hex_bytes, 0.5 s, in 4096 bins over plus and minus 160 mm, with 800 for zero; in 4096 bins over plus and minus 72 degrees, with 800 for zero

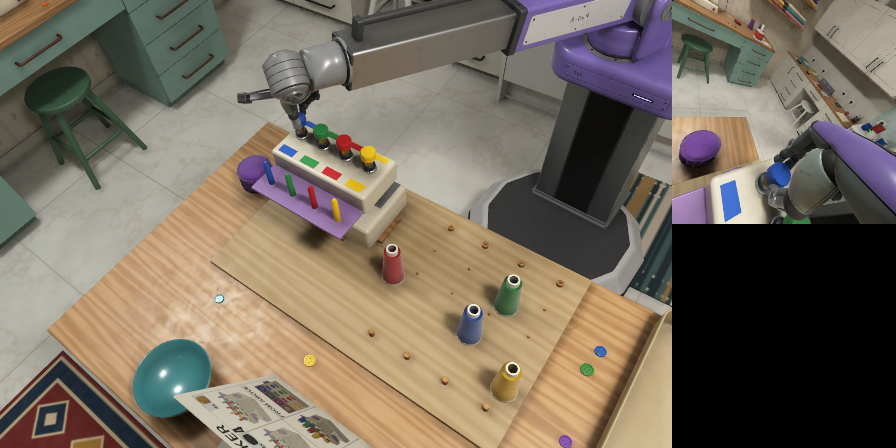R -169 780 833, -1 100 0, -2 0 100, 27, tips 15 25 122, 25 66 123, 6 68 123, -8 28 68, -17 29 58. Base. Camera 1037, -9 81 58, 99 11 0

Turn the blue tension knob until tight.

8087F680B80B8073589157FE7AC7FD7F88837F98018577FE8018168497FD80D861800800800
